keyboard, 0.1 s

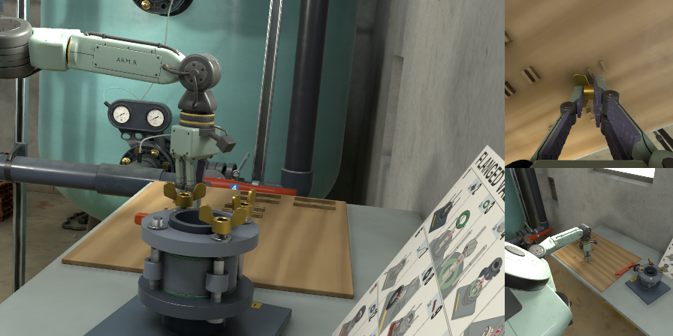R -87 335 1252, 0 100 0, -58 0 -82, 14. Base. Camera 376, 2 20 98, 100 -8 0

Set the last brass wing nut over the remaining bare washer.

> f2 x14
